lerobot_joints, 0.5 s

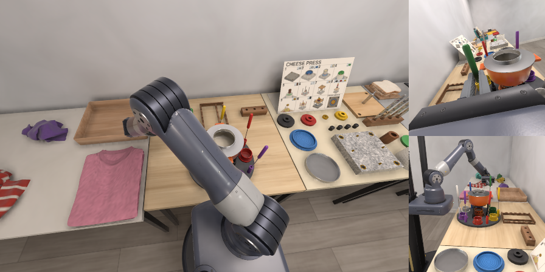R joints -44 58 74 -59 107 -40, 473 150 236, 17 -97 -17, -98 -17 0, 12. Torso joints 549. Base. Head -7 54. Camera 13 146 764, 58 -7 -81, -12 -99 0
{"j1.pos": -44.3, "j2.pos": 58.0, "j3.pos": 73.9, "j4.pos": -58.5, "j5.pos": 107.4, "j6.pos": -40.0, "grip.pos": 11, "t1.pos": 549.0, "forward.pos": 0.0, "left.pos": 0.0, "turn_left.pos": 0.0, "pan.pos": -6.9, "tilt.pos": 54.4}

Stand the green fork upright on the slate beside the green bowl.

{"j1.pos": -44.4, "j2.pos": 58.7, "j3.pos": 73.9, "j4.pos": -58.3, "j5.pos": 107.1, "j6.pos": -39.4, "grip.pos": 0, "t1.pos": 549.0, "forward.pos": 0.0, "left.pos": 0.0, "turn_left.pos": 0.0, "pan.pos": -6.9, "tilt.pos": 54.4}
